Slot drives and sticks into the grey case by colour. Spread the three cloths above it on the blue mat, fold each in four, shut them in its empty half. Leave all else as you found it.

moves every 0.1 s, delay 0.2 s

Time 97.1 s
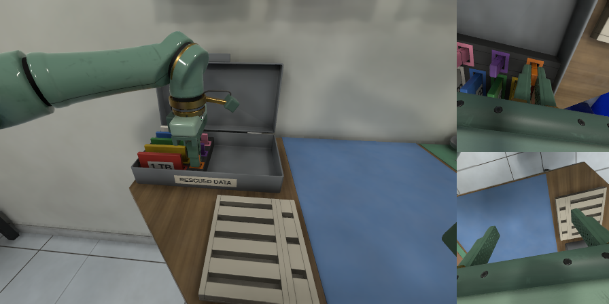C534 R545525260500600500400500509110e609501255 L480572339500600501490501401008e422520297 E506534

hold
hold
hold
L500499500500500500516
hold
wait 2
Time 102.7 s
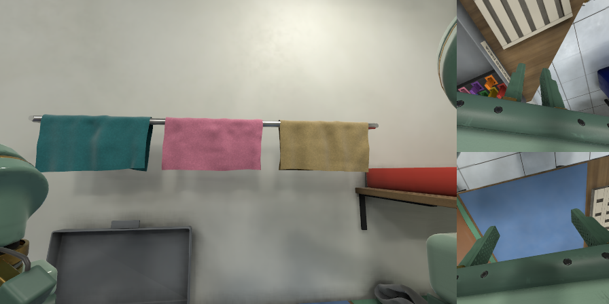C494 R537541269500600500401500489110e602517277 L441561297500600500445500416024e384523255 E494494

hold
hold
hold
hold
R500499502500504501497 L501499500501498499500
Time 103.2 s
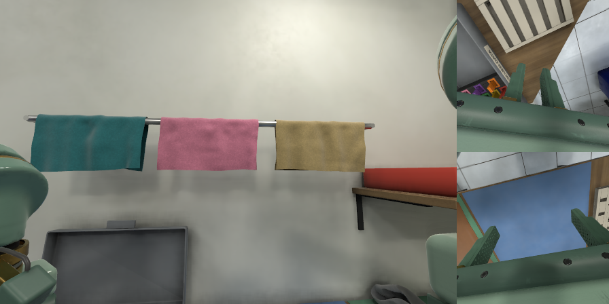C494 R537541269500600500401500489110e602517277 L441561297500600500445500416024e385523254 E494494

R499499505500509502492 L501499500502496498500
R498500509500513503500 L502499500502495497500
R498499511501516503495 L502498501503494496500
R499498513501517504500 L502497502503493496500
R498498513501517504495 L502496501503493496500
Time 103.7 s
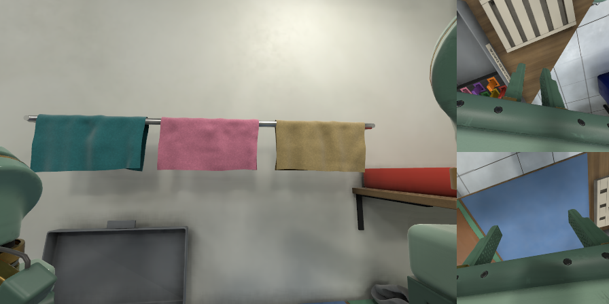C494 R537541272497600501400497505097e603519277 L442561297504600503451504413024e383525254 E494494

R498498513501517504500 L503496502503494497500
R498498513500517504494 L502496502503493497500
R499498514500517504500 L502495502503493496500
R499497514501517504495 L502494503503493496500
R498496514501517504500 L502494503503493496500
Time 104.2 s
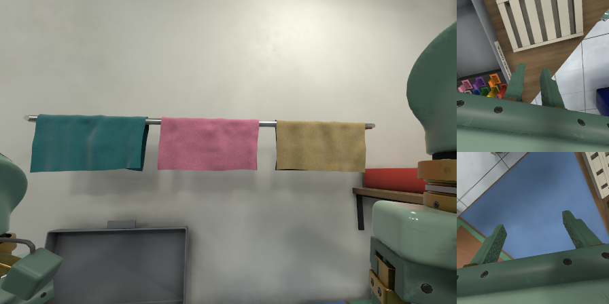C494 R536540280490599503408489537086e604521278 L443559298509599510464513408024e381526253 E494494

R498496515501518503495 L502493504504493496500
R498497515501518503500 L502492504504493496500
R499496515501517504495 L502492504503493496500
R499496515501517504500 L502492505503493496500
R499496516501517504495 L502492505503494496500
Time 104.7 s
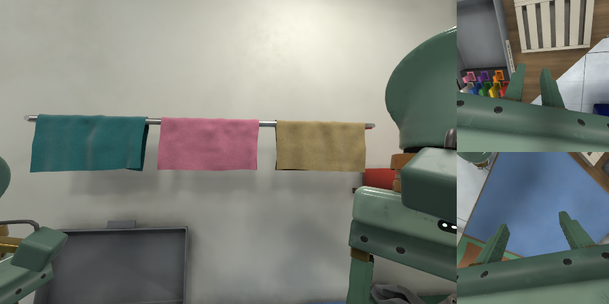C494 R535538288485598509426483565071e604522279 L444556301515597518478521405024e381527252 E494494

R498496516500517504500 L502492504503494496500
R499495516500517504494 L502491505503493496500
R499495516501517504500 L501491505503493496500
R499495516501517504495 L501491505503493497500
R499495516501517503500 L502490506504493497500
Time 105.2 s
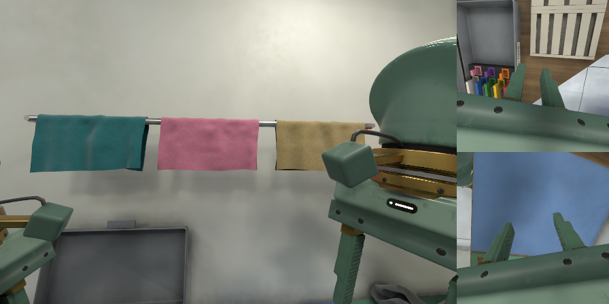C494 R534536298481597515453478585060e603523280 L445551304520595525492527404024e380528252 E494494

R499495516501517503495 L502489506504493496500
R499494517501517504500 L501490506503493496500
R499494517501517505496 L501490506503493495500
R498494518503513509500 L503489507505493492500
R497493519505509513496 L503487509506493489500
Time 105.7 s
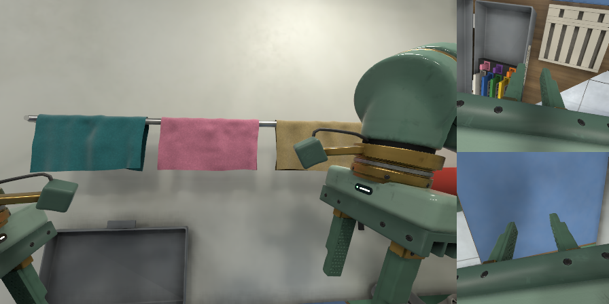C494 R533533307480595522485475596046e601523281 L446546308522591534507533406024e380527252 E494494

R497492519506507515500e505519507 L503485511506493487500
R497490520506507515496e505520507 L502484512506493487500
R497489521506507515500 L501483514506493487500
R497488521506507516496 L502481515507493487500
R497489521506507516500 L502480516507493487500
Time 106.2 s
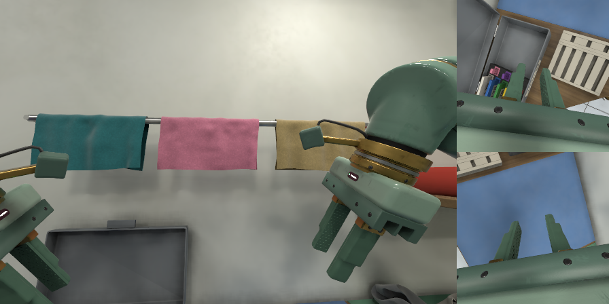C494 R532529318462586535509466594038e604532284 L447538314536581547528539412024e378531251 E494494

R497488521506507516496 L501479517506493487500
R497486521506507515500 L501478518506493487500
R498486522506507515496 L501478518507493487500
R498486522506507516500 L501479518507493487500
R498486521506507516500 L501480518506493486500
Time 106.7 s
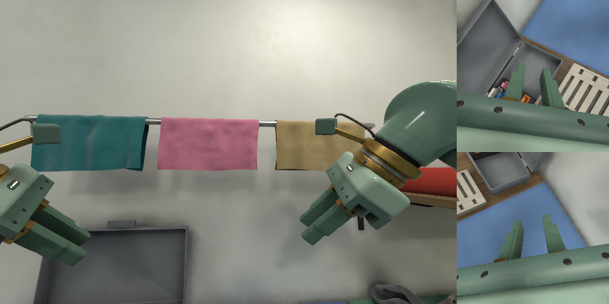C494 R530522330444567549532463587026e605541287 L448527324546564561549539422024e378534253 E494494

R497485520505507516500 L502479519506494486500
R496485520504506516500 L502480519506495486500
R494485519503503516500 L503480518506496484500
R493485518502501517497 L504480518505498483500
R491484518502501518497 L506481519505499483500
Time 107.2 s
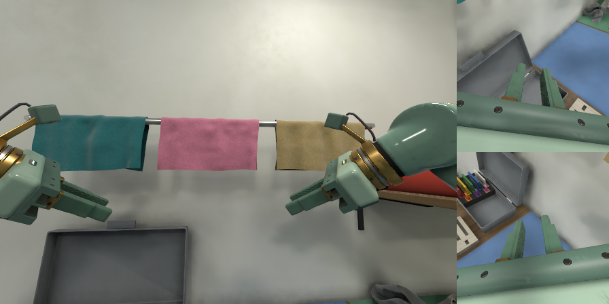C494 R528514342434544561552469579026e603549290 L449516334553544573567531432024e379538257 E494494

R490483518502501518500e483518511 L507481521505499482500
R489482518501501518500e479517512 L507480521505499482500
R488482517501501518500 L507480521505500483500
R488484516501501516500 L507482520504500484500
R489485514501501515500 L507484518504499486500
